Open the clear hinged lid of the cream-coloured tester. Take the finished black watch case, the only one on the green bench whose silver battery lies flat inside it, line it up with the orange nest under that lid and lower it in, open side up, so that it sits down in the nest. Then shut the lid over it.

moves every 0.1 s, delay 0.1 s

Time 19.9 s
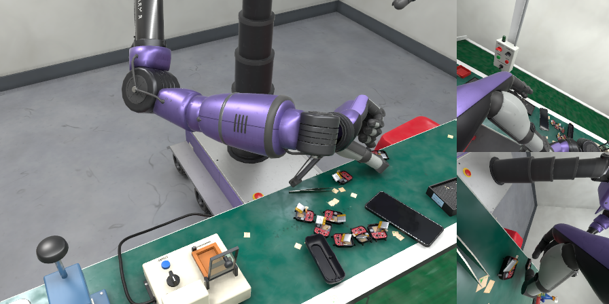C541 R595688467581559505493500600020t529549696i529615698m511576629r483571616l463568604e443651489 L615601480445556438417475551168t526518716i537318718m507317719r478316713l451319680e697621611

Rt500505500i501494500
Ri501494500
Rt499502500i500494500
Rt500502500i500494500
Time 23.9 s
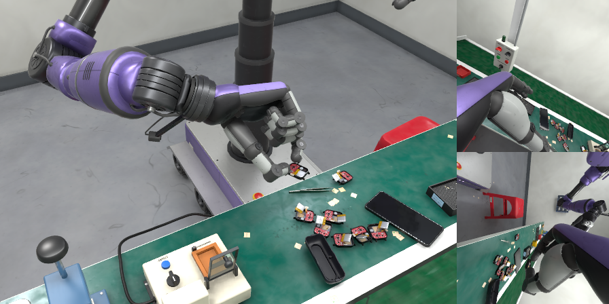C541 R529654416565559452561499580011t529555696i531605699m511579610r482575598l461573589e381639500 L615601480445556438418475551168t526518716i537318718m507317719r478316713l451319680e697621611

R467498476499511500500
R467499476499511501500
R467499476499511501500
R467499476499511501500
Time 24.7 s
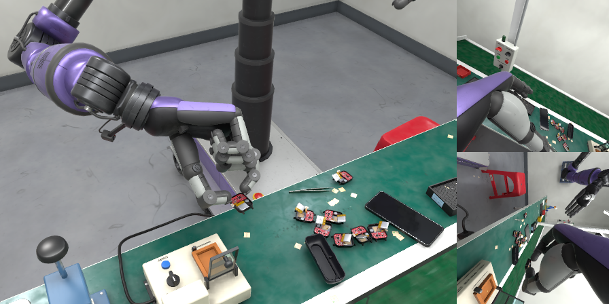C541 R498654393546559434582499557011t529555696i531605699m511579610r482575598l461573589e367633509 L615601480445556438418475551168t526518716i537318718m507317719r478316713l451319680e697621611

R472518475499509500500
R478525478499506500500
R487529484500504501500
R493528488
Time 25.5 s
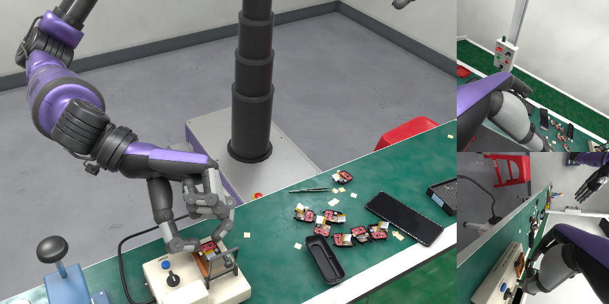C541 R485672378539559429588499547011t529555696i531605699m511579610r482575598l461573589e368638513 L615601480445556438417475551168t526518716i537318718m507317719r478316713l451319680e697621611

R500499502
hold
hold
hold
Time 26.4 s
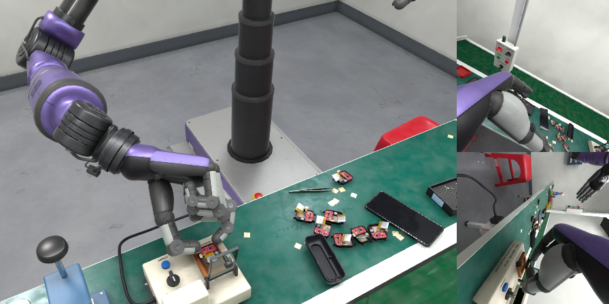C541 R486673377538559429588500547011t529555696i531605699m511579610r482575598l461573589e369638513 L615601480445556438417475551168t526518716i537318718m507317719r478316713l451319680e697621611

R499504502
R500505502
R500505501
R499504501
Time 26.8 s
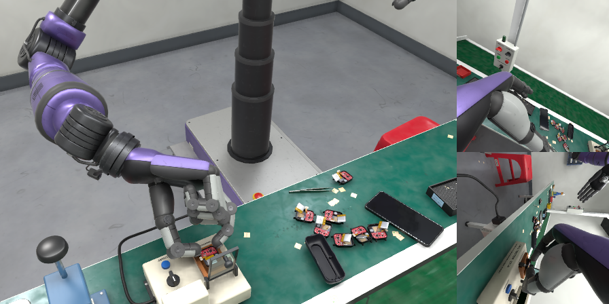C541 R486675378538559429588500547011t529555696i531605699m511579610r482575598l461573589e370639514 L615601480445556438417475551168t526518716i537318718m507317719r478316713l451319680e697621611

R499504501
R499503501
hold
hold
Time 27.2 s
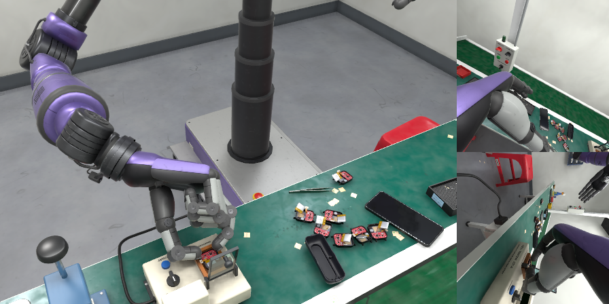C541 R486677377538559428588500547011t529555696i531605699m511579610r482575598l461573589e370640514 L615601480445556438417475551168t526518716i537318718m507317719r478316713l451319680e697621611

Rt501508498i501493497r500501500
Rt500503499i500497499r500500499
Rt500499500i500501500r500500499l500500501
Rt500497500i500502500r500500499l500500501
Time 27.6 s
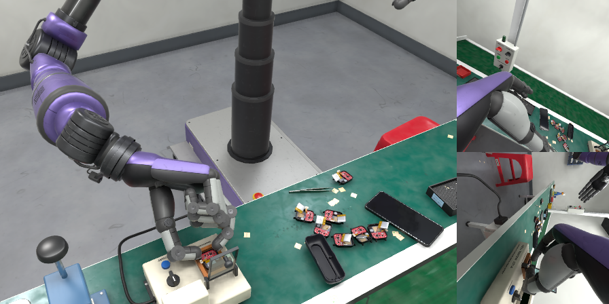C541 R486677377538559428588500547010t529555696i531605699m511579610r482575598l461573589e370640514 L615601480445556438417475551168t526518716i537318718m507317719r478316713l451319680e697621611

Rt500496500i500504500l501500500
Rt500495500i499505500l501500500
Rt500492500i498512500m500498509r500500506l502497506
Rt500493500i498511500m500499510r500498506l501499506
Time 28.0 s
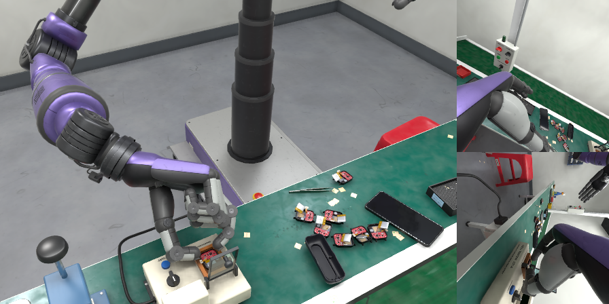C541 R486677377538559428588500547015t529551696i530607698m511579610r483575597l461573589e370640514 L615601480445556438417475551168t526518716i537318718m507317719r478316713l451319680e697621611

Rt500494501m500499510r500496512l502495508
Rt501497500i500500499m500500510r500499507l501498508
Rt501499500i500497500m500499509r499501507
R499497501t501505500m500499507r500500504l500501504
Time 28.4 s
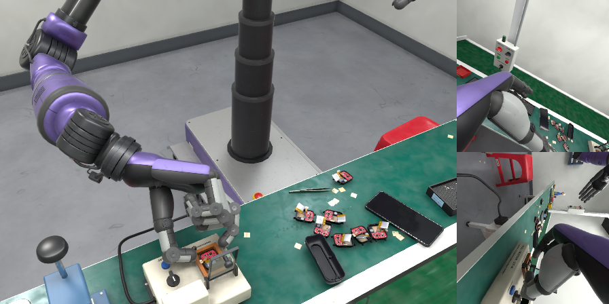C541 R486677378538559429588500547027t528544696i529618698m511577622r483571609l462568599e370640514 L615601480445556438417475551168t526518716i537318718m507317719r478316713l451319680e697621611

R499494501t500506500i500498500r500500503l501500503
R499486501m500500502r500499503
R499477501r500499502l501499502
R499464501r500499502
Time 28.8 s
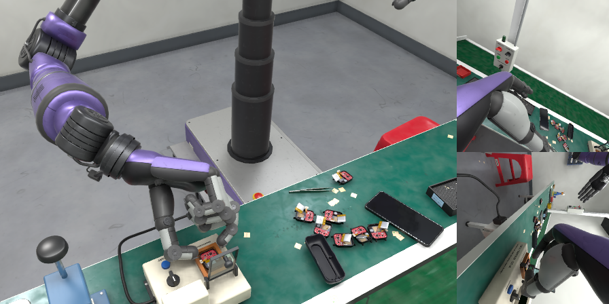C541 R486675377538559428589500547020t529549696i529615698m511576629r483572613l463569603e369639514 L615601480445556438417475551168t526518716i537318718m507317719r478316713l451319680e697621611

R500454500r500499501
R502449495
R505451487
R512462476
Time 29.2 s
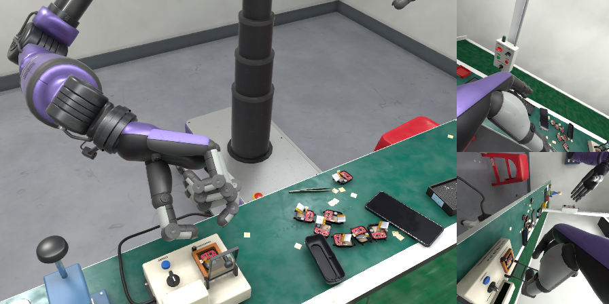C541 R486657377537559428589500546020t529549696i529615698m511576630r483571615l463568605e366632508 L615601480445556438417475551168t526518716i537318718m507317719r478316713l451319680e697621611

R516475467
R516485468
R512489474
R507493487
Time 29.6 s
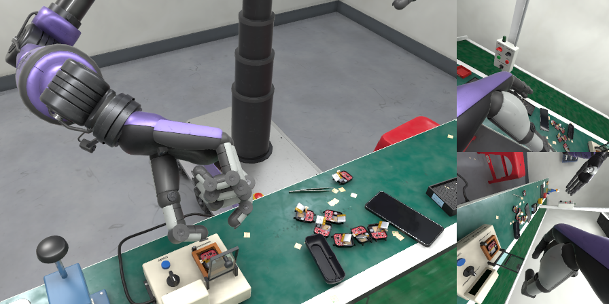C541 R492645364537560430588500547019t529550696i529615698m511576630r483571615l463568605e374627493 L616601480445556438417475550168t526518716i537318718m507317719r478316713l451319680e697621611

R502497497
hold
R499500502
hold
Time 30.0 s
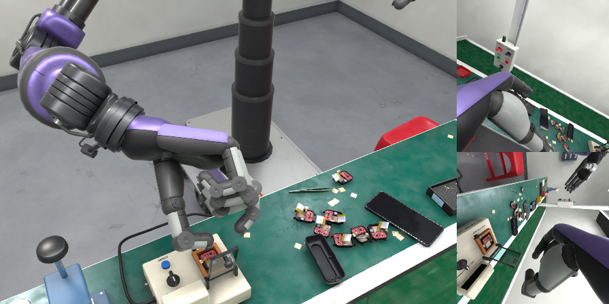C541 R494643360538560429588500547019t529550696i529615698m511576630r483571615l463568605e377627490 L615601480445556438417475551168t526518716i537318718m507317719r478316713l451319680e697621611

hold
R502504496
R505510490
R507516487
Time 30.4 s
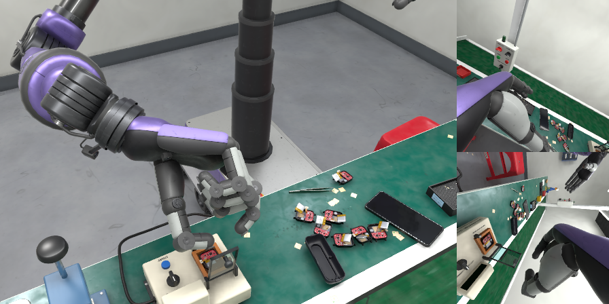C541 R495644359538559428588500547019t529549696i529615698m511576630r483571615l463568605e378628490 L615601480445556438417475551168t526518716i537318718m507317719r478316713l451319680e697621611

R506519488
R502521495
R499520502
R497517505
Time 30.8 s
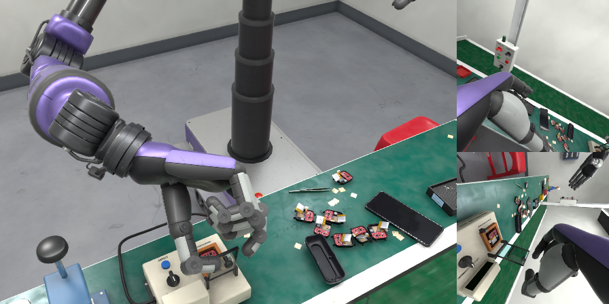C541 R497653354538559429588500547019t529550696i529615698m511576630r483571615l463568605e384630488 L615601480445556438417475551168t526518716i537318718m507317719r478316713l451319680e697621611

R496513506
R495505510
R493498514
R490495517
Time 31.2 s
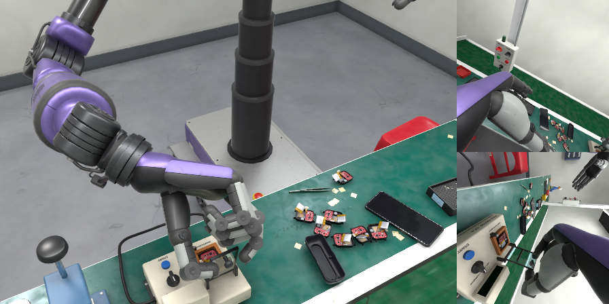C541 R496658357538559428588500547020t529549696i529615698m511576630r483571615l463568605e382633492 L615601480445556438417475551168t526518716i537318718m507317719r478316713l451319680e697621611

R489496519
R488499522
R487503524
R486507524
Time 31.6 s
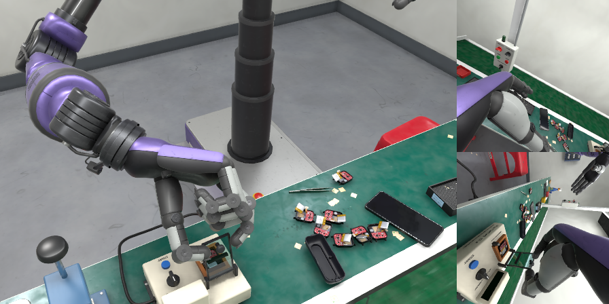C541 R492657365538558428589500546020t529549696i529615698m511576630r483571615l463568605e375633499 L615601480445556438418475551168t526518716i537318718m507317719r478316713l451319680e697621611

R487511523
R488516521
R490518519
R492519515
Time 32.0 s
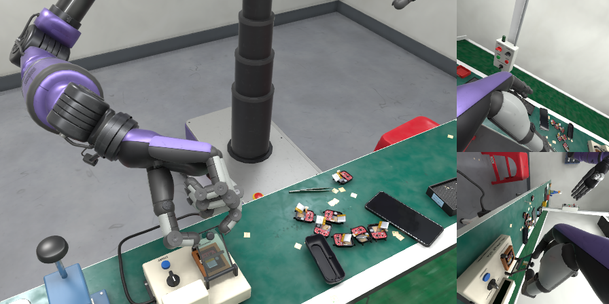C541 R486661375538558428589500546019t529549696i529615698m511576630r483571615l463568605e368634509 L615601480445556438418475551168t526518716i537318718m507317719r478316713l451319680e697621611

R494517511
R496515508
R497513506
R498510505
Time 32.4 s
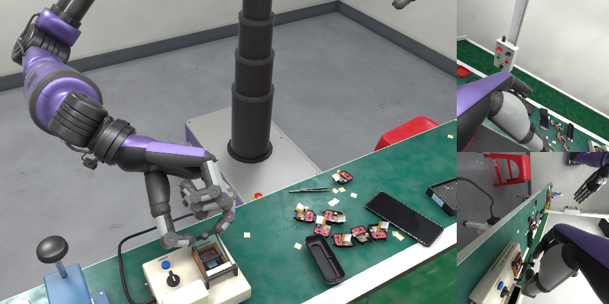C541 R484669380538558428589500547019t529549696i529615698m511576630r483571615l463568605e366637515 L615601480445556438417475551168t526518716i537318718m507317719r478316713l451319680e697621611

R498508504
R498507503
R499506502
hold
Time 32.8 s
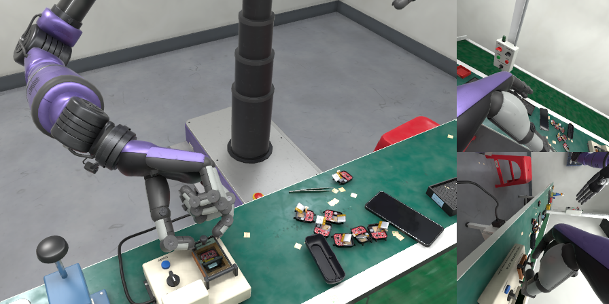C541 R483673381538559428588500547019t529549696i529615698m511576630r483571615l463568605e366638517 L615601480445556438417475551168t526518716i537318718m507317719r478316713l451319680e697621611

hold
R499501501t502500500
Rt503499500
R499500502t503495501i500504500
R498490504t502490509i497514515
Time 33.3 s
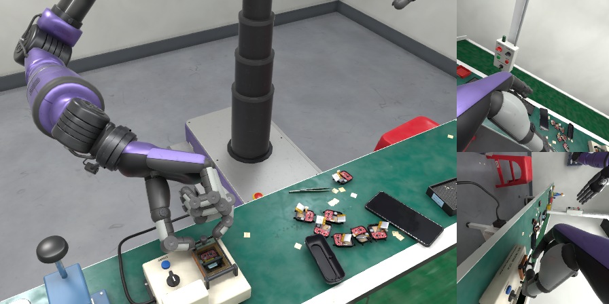C541 R483674381538559428588500547019t527550695i529615698m511576630r483571615l463568605e366638517 L615601480445556438417475551168t526518716i537318718m507317719r478316713l451319680e697621611

R496478506t501477520i498515520
R494463508t498477520
R492454510t497489512i500503506
R489450509t498500503i500503502
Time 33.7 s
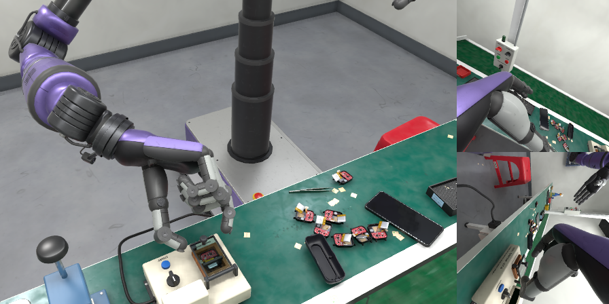C541 R482665383537558428589500546049t529528714i527631717m511576630r483571615l463568605e363635517 L615601480445556438418475551168t526518716i537318718m507317719r478316713l451319680e697621611

R486450507
R483452504t501501499
R482455503t500501500
R485462502
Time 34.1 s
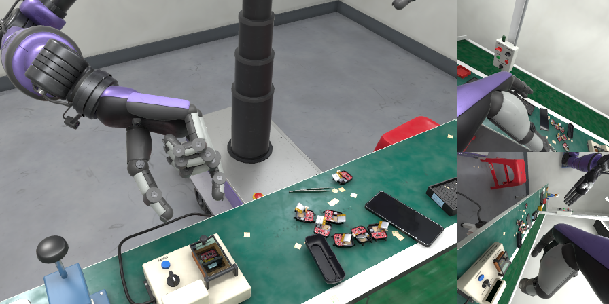C541 R476644386537559428589500546050t527529717i527634719m511576630r483571615l463568605e355626516 L615601480445556438418475551168t526518716i537318718m507317719r478316713l451319680e697621611

R489472501e498485484
R494485500
R497495501
hold
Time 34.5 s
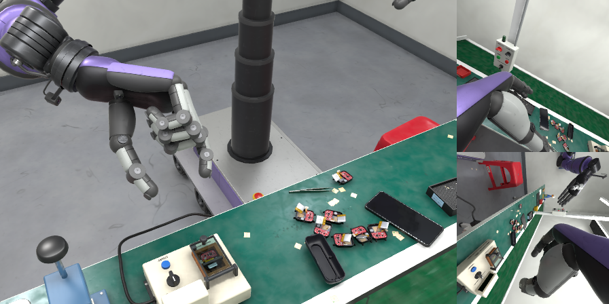C541 R472631387538559429588500547049t527529718i527634719m511576630r483571615l463568605e351620514 L615601480445556438417475551168t526518716i537318718m507317719r478316713l451319680e697621611

hold
hold
hold
hold
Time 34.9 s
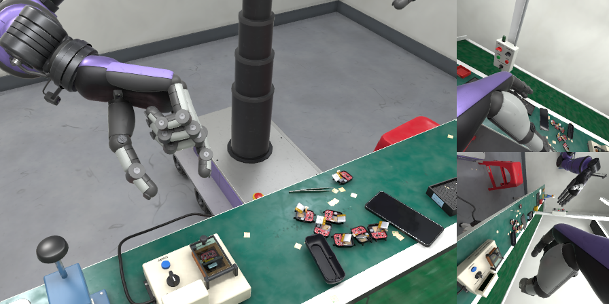C541 R472631387538559429588500547049t527529718i527634719m511576630r483571615l463568605e351620514 L615601480445556438417475551168t526518716i537318718m507317719r478316713l451319680e697621611

hold
hold
hold
hold
